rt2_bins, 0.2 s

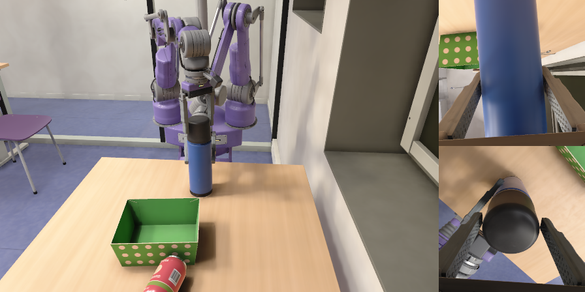R 501 60 243, -1 0 -100, 69 -73 -1, 80. L 505 61 126, 90 10 -42, -11 99 0, 73. Camera 1368 196 634, -88 -7 -47, -8 100 0

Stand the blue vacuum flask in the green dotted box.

0 128 127 150 128 128 122 0 128 128 128 128 128 128 55
